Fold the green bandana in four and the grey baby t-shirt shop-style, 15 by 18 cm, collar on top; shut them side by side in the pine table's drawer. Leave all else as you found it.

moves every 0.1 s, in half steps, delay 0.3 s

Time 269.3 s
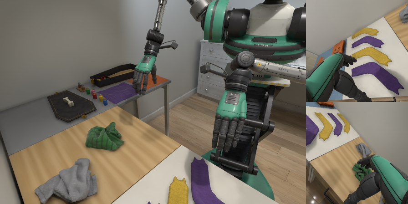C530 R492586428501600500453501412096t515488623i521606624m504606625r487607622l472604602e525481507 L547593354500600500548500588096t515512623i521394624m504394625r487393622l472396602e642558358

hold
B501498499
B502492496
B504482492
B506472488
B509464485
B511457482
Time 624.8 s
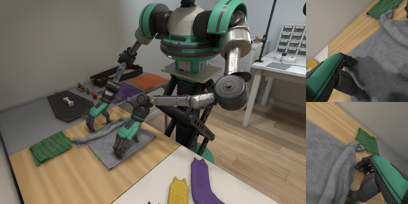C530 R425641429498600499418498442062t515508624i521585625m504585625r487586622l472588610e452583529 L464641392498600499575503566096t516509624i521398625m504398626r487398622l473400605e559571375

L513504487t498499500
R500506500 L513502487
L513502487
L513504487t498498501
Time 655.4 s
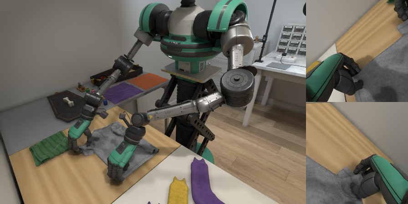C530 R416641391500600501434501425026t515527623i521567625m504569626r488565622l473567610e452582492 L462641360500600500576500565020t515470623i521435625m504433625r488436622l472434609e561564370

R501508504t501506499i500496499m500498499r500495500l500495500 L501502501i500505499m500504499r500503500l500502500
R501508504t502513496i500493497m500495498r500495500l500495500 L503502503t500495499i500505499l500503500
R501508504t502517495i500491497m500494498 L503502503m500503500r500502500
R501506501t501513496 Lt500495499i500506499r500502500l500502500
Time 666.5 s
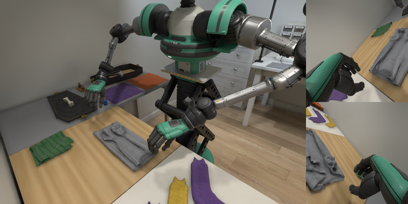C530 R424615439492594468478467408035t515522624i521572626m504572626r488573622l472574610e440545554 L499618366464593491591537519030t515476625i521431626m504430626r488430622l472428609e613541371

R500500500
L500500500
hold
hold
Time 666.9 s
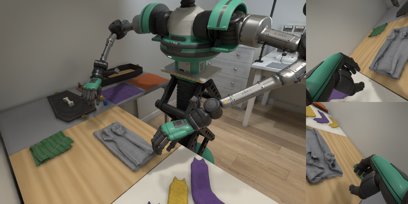C530 R420614442494595469482469407035t515522624i521572626m504572626r488573622l472574610e440540554 L503616364466594495593534515030t515476625i521431626m504430626r488430622l472428609e615538371

R503500503501498499500 L490498504499502499500t500502500i500497500m500498500r500497500l500497500
R503500506503494500500 L477494509500506497500
R503500508503490500500 L461492517499510496500i500498500r500498500
R504500510503486500500 L448490522500514494500e447488471
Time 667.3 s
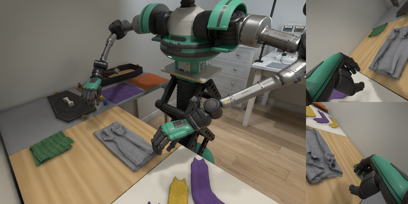C530 R420614441494595469482469407035t515522624i521572626m504572626r488573622l472574610e440540554 L503617364466594495593534515030t515476625i521431626m504430626r488430622l472428609e615538371

R504502513504482501500 L438490529500516492500
R506502514504480501500 L431486527499518490500
R506504514506478500500 L431492533499520490500
R507502513506478500500 L430490532499520490500
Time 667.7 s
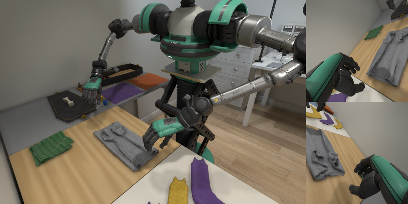C530 R421614443497596471490471405035t515522624i521572626m504572626r488573622l472574610e439539554 L494615368469595497595531508034t515478625i521428626m504429626r488428622l472426609e608538368

R506502511506478500500 L431492533500520492500
R506502511504478499500 L431494533500520492500
R506504508504478499500 L432496534500520492500
R504504507506478500500 L434496533499518490500
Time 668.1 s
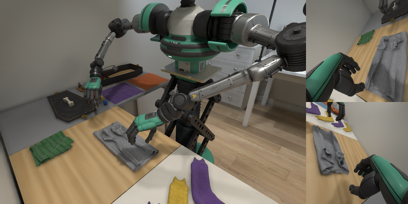C530 R423615446500597474504474403035t515522624i521572626m504572626r488573622l472574610e439538554 L480613374476597500597524495034t515478625i521428626m504428626r488428622l472425609e591532361

R503506506506480500500 L434496533499518490500
R501504504504480501500 L435496532500518492500
R501506501504480501500 L437496530499518493500e373432555
R503506500503480500500e490508485 L438498534499516493500e394458553
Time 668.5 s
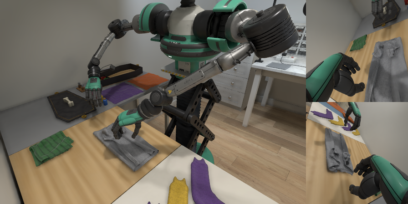C530 R424616448504597478519477404035t515522624i521572626m504572626r488573622l472574610e439539554 L467613381482598503597518481034t515478625i521428626m504428626r488428622l472425609e569522360

R507508496503482500500 L442504541497514492500e415490546
R510506493503482503500 L441506543496512493500e428498544
R518510490504482501500 L442512547497512494500e431510544
R518512490504482501500 L444512551497512494500e437514544
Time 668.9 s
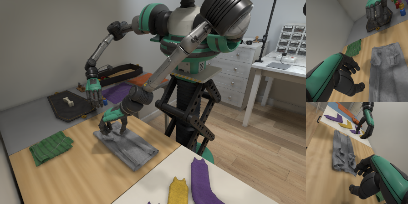C530 R424617448507598481532480407035t515522624i521572626m504572626r488573622l472574610e438541551 L455613388488599504595512470034t515478625i521428626m504428626r488428622l472425609e544509370

R521512487504482501500 L445514553497512494500e442518544
R523512486503482503500e494510486 L448516553497510494500e447524546
R527514484503482503500e494518480 L449518551499510496500e449528546
R527514484503482503500 L454520550499512496500e455530546
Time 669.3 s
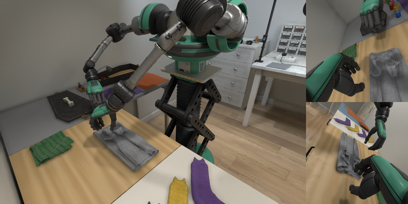C530 R428619446508598484544482412035t515522624i521572626m504572626r488573622l472574610e436544547 L444615397493600502592507461034t515478625i521428626m504428626r488428622l472425609e529510379

R530516484504482501500 L456522547497512494500e456538544
R525514483503484500500 L458522546497512494500e465540541
R525518486503484500500 L462522541497512494500e471546536
R523516486504484501500 L465522536497512494500e476546536
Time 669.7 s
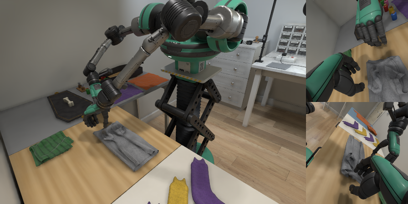C530 R433622444508599487555485418035t515522624i521572626m504572626r488573622l472574610e435547543 L434619407498600501589503454034t515478625i521428626m504428626r488428622l472425609e519515389

R523518486503484503500 L469524529497510494500e479552533
R520518486501488501500 L473524524497508497500e482550530
R520522486501492501500 L475526520497506497500e487552530
R520524483501494501500 L478528520497504497500e489556531
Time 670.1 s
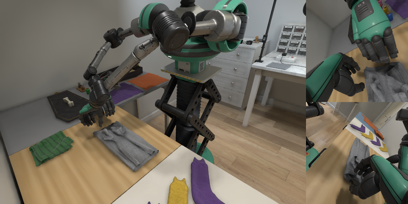C530 R438626441508599491564487424035t515522624i521572626m504572626r488573622l472574610e433551538 L426624415502600499584497446034t515478625i521428626m504428626r488428622l472425609e512524397

R515526484501496501500 L482530516497504497500e492558531
R513524487501498501500 L486530511e495554528
R507524493501498501500 L493528507499502499500e499548524
R503520497 L497522503e500536517
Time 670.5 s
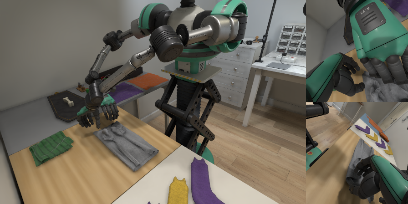C530 R441630438508599492568489428035t515522624i521572626m504572626r488573622l472574610e433554533 L422630419505600497582494443034t515478625i521428626m504428626r488428622l472425609e509535403

R500518500 L497518500e502528513
R503516500 L500516500e503522508
R501510501 L500510500e503516506
R500504500 L501504499e501508501
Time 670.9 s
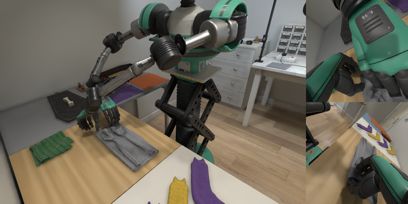C530 R442635436507599493569490429035t515522624i521572626m504572626r488573622l472574610e433557530 L420635420506600496581493442034t515478625i521428626m504428626r488428622l472425609e509544408

Le500508500
L500502500
R500500500
hold
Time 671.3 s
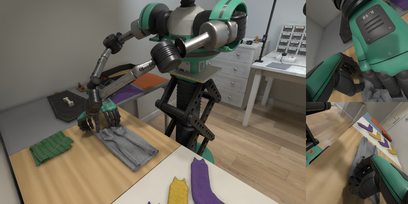C530 R443637436507599493569490429035t515522624i521572626m504572626r488573622l472574610e433558530 L420637420506600496581493442034t515478625i521428626m504428626r488428622l472425609e509548409

hold
R500500500 L500500500
R500502500 L501504499
R499506499 L501506501
R499508499 L501508501
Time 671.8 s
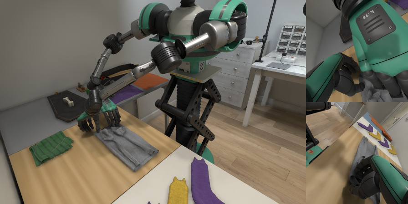C530 R443637436507599493569490429035t515522624i521572626m504572626r488573622l472574610e434558530 L420637420506600496581493442034t515478625i521428626m504428626r488428622l472425609e509549410

R499510499 L501510501
R500510500 L501512499
R500508500 L501510501e501520507
R500508500 L501510501e503520508
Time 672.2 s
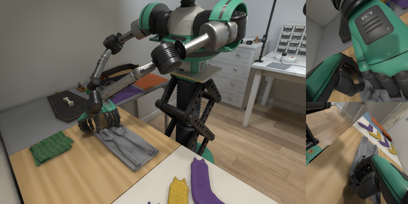C530 R442638436507599493569490429035t515522624i521572626m504572626r488573622l472574610e434559529 L420639420506600496581493442034t515478625i521428626m504428626r488428622l472425609e509551411

R500506500 L500508500e502516513
R500506500 L500506500e502514516
L500506500e502512513
Lt500501499e500510508
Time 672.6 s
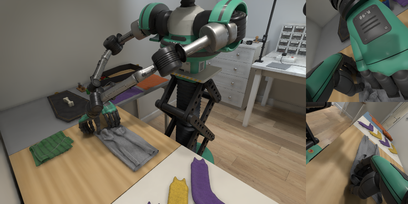C530 R442640436507599493569489429035t515522624i521572626m504572626r488573622l472574610e434559529 L420640420506600496581493442034t515478625i521428626m504428626r488428622l472425609e510554412

hold
Li500499500m501499500
Lt501500500
hold
